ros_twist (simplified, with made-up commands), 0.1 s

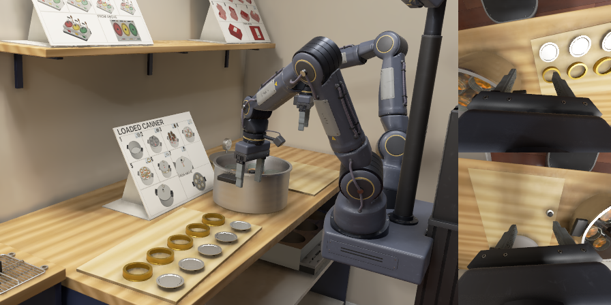R 431 -338 232, 0 0 -100, -17 99 0, 76. L 396 177 147, 5 -1 -100, 22 98 0, 76. Base. Camera -241 1505 613, 46 -85 -25, -87 -49 7

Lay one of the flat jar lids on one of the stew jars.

right_twist: {linear: {x: 0.000, y: 0.000, z: 0.000}, angular: {x: 0.00, y: 0.00, z: 0.00}}
right_gripper: {position: 0.076}
left_twist: {linear: {x: -0.016, y: 0.105, z: -0.177}, angular: {x: 0.01, y: 0.07, z: -0.07}}
left_gripper: {position: 0.076}
cmd_vel: {linear: {x: 0.000, y: 0.000}, angular: {z: 0.00}}
